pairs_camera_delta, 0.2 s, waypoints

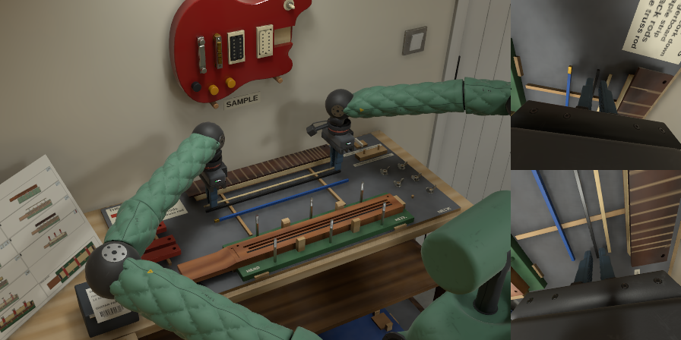R 246 -18 1930, 1 82 57, -44 -51 74, 14. L -123 87 1785, 1 82 57, -44 -51 74, 12. Base. Camera 1150, -1 -82 -57

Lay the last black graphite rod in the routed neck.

R: position x=-1 y=+10 z=+7 rotation rx=+0.1 ry=+0.0 rz=+0.1 grip=-6 | L: position x=-1 y=+10 z=+8 grip=-3 | base forward=+0 left=+0 turn_left=+0.0
